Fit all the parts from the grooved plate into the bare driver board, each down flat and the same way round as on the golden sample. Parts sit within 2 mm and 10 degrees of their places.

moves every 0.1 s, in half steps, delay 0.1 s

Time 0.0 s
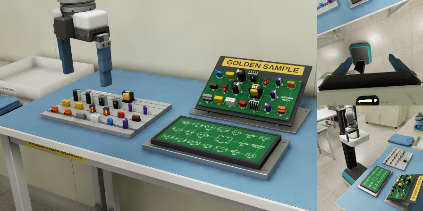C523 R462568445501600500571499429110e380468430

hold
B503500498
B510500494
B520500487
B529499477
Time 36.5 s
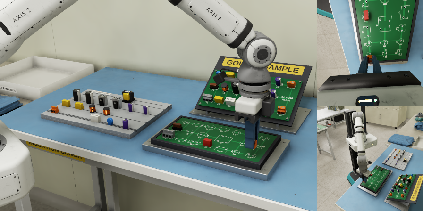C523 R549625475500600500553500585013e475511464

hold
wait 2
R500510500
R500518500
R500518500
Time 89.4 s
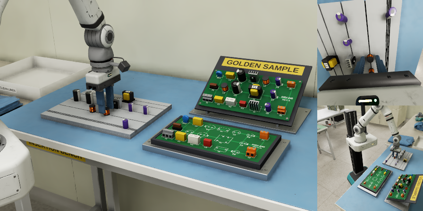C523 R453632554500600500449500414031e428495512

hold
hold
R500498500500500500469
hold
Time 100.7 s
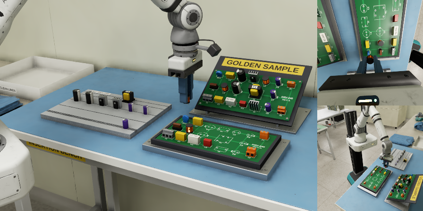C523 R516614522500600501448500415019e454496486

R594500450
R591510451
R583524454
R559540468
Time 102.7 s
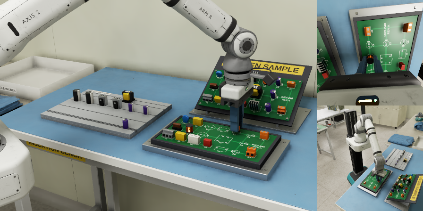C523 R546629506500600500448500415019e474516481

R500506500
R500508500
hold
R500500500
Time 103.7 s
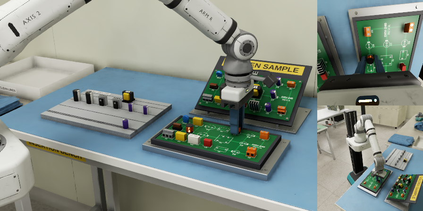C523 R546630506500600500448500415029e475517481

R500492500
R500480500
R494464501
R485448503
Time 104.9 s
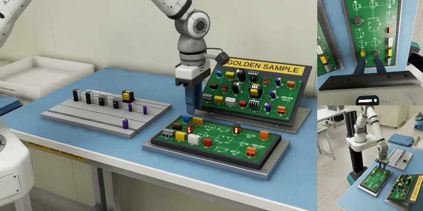C523 R515617515501600500447500415029e455495484

R396502529
R397502532500502500500
R397504532
R398508531
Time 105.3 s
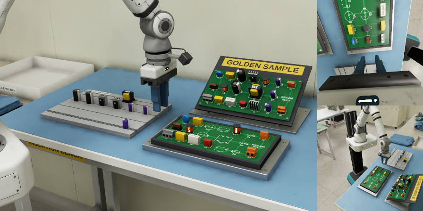C523 R493618522500600500446500416029e444488488

R410514525
R427520521
R449524515
R472524509
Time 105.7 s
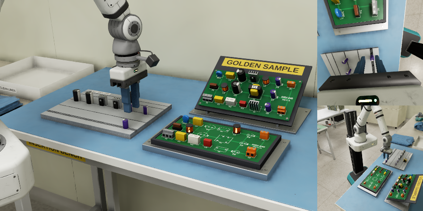C523 R474621527501600500446500416029e435485492

R489518504
hold
hold
R500500500500502500500
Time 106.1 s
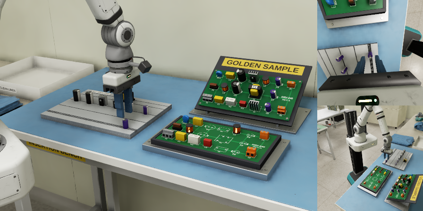C523 R470625529500600500446500416029e435486494

R500500500
hold
R500504500500498500500
R500514500500494500500
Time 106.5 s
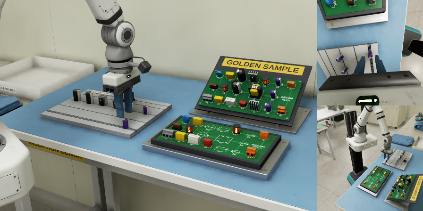C523 R470625529500600500445500416029e435487495

R500526500500492500500
R500534500
R500534500
R500524500
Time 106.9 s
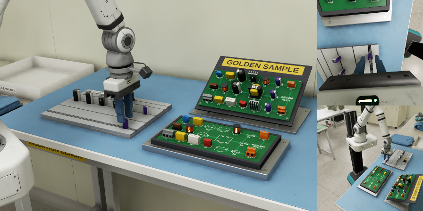C523 R470630529500600500449500414029e438489497

R500514500
hold
hold
R500500500500500500471
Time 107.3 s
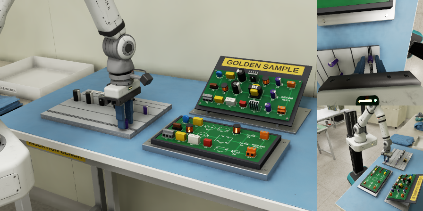C523 R470633529500600500449500414029e440492499

hold
hold
hold
hold
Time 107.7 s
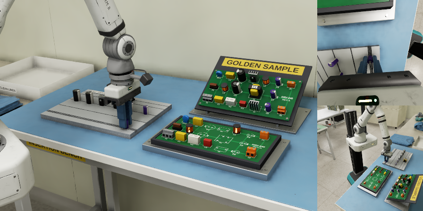C523 R470633529500600500449500414015e440492499

hold
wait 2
R500486500
R501468498
R503448497
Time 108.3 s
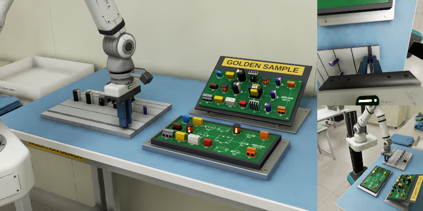C523 R470631529500600500449500414015e439491499

R509434492
R537436473
R565446455
R583466441
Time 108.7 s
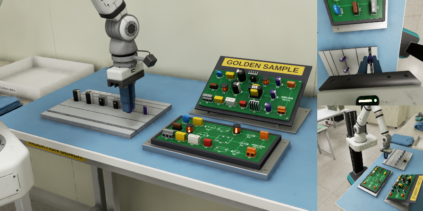C523 R475619525500600500449500414015e435484491

R590482436
R593492436
R593494436500502500500
R591496435
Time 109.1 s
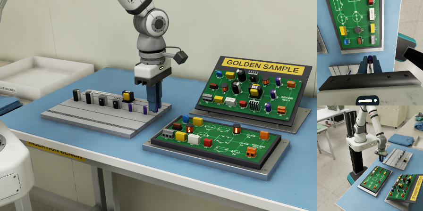C523 R495615512500600500449500414015e442485482

R591494435
R593494436
R592494438
R592496438
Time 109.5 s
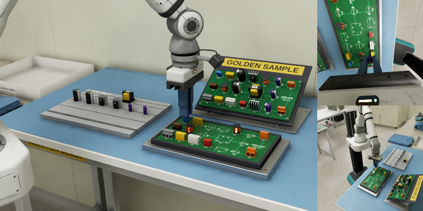C523 R515614498499600500448500415015e451489475

R590498436
R590506436
R583518441
R561538457
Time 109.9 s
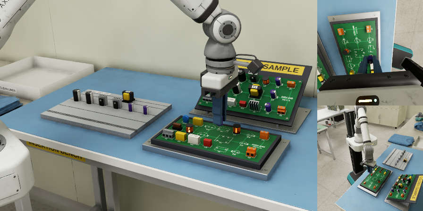C523 R534614485499600500448500415015e462497469

R536550475
R515544491
R504528498
R500512500
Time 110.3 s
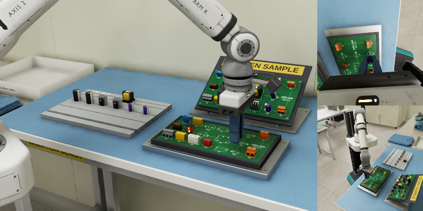C523 R541623480500600500448500415015e470505466

hold
hold
hold
R500510500
R500520500
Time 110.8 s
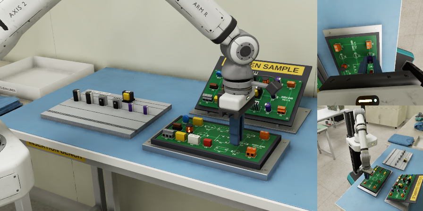C523 R541624480500600500448500415015e471506466

R500520500
R500514500
hold
R500502500
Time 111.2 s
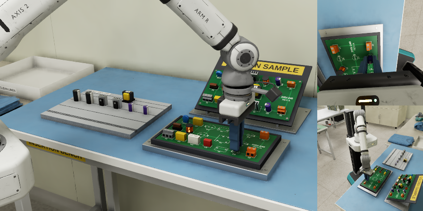C523 R541628480500600500448500415015e472508467

R500502500
hold
R500506500
R500508500
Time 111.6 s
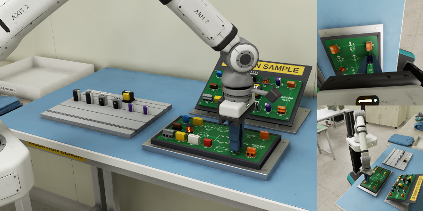C523 R541629480500600500448500415015e473509467

hold
hold
R498502499500500500510
hold
hold
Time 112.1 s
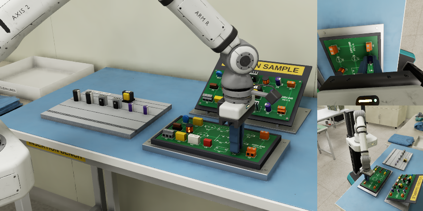C523 R541630480500600500448500415015e473509467

R500500500
R500496500
R500486500
R499472502
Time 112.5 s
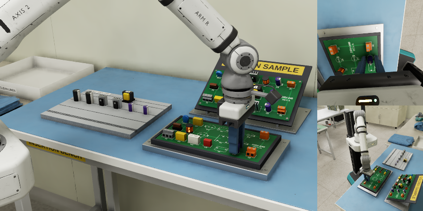C523 R541629480500600500448500415025e473509467

R494454508
R485442519
R464450545
R445466571
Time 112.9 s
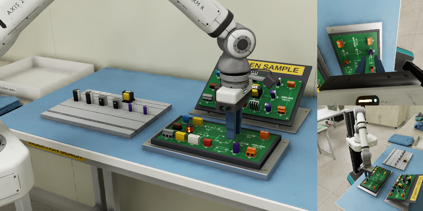C523 R539619483500600500448500415025e469504467

R435484584
R434496585
R431502586
R432502587
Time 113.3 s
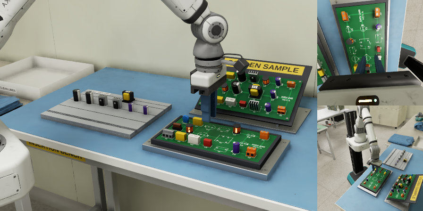C523 R525617500500600500448500415025e460497475

R432502587
R432502587500498500503
R431502586
R431502586
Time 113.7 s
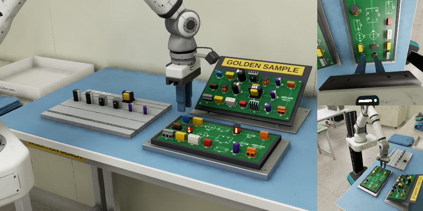C523 R510617519500600499448500414025e453494485

R432502587
R432504587
R434506585
R437510581
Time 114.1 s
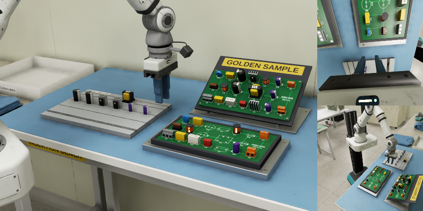C523 R495618538500600499449500414028e446493495

R446516570
R456522554
R474524533
R487522516
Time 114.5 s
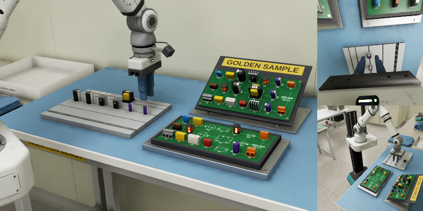C523 R484622551500600499449500414028e441496504

R496514505
hold
hold
hold
hold
